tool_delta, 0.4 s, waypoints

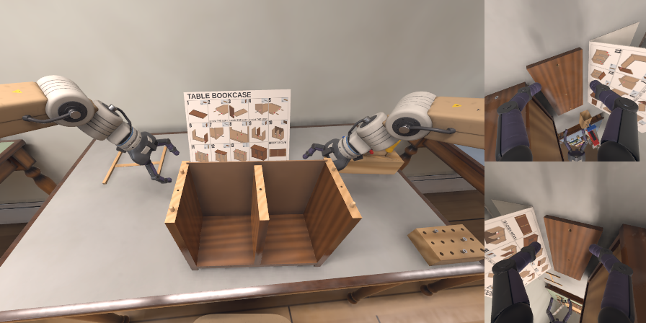R 219 458 434, -39 86 32, 1 36 -93, 79, tips 0 -48 146, 0 47 147. L -227 437 430, 37 88 28, 9 -34 94, 80, tips 0 49 146, 0 -48 146. Base. Head 0 44. Camera 587, 0 70 72, 100 0 0

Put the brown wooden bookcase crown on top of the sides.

R500498517499501500499t500500501i500500500 L516491534495500489501t500500500i500500500 B500500500
